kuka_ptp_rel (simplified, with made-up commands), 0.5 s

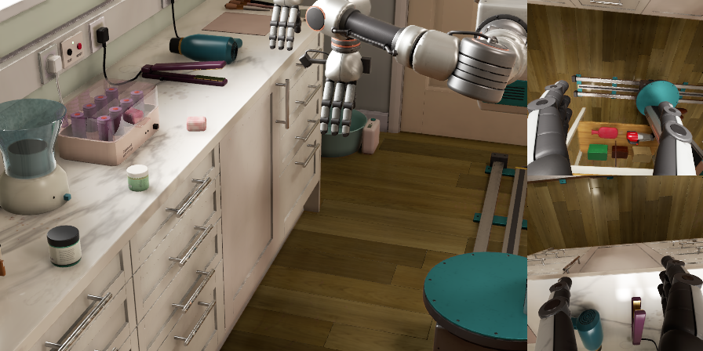R joints 106 3 -94 51 -75 97 138, 621 18 261, 0 0 -100, 0 100 0, 126, tips 0 -75 145, 23 74 147, 0 74 147, -23 74 147. L joints 14 103 -1 114 -73 97 -66, 367 463 241, 0 0 -100, 0 -100 0, 126, tips 0 76 145, 23 -74 147, 0 -74 147, -23 -74 147. Torso joints 505. Camera -23 2161 958, 29 -85 -44, -95 -31 -1

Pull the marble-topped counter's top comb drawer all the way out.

R: PTP_REL {A1 -0.02, A2 -0.06, A3 -0.02, A4 -0.11, A5 0.00, A6 0.01, A7 -0.05}
L: PTP_REL {A1 -7.29, A2 0.54, A3 2.93, A4 -1.78, A5 -0.68, A6 -4.62, A7 1.12}
L: GRIP(106.5)
L: SET_thumb({thumb_x 0.0, thumb_y -12.3, thumb_z 0.1})
L: SET_index({index_x 0.0, index_y 13.4, index_z 0.3})
L: SET_middle({middle_x 0.0, middle_y 13.4, middle_z 0.3})
L: SET_ring({ring_x 0.0, ring_y 13.4, ring_z 0.3})
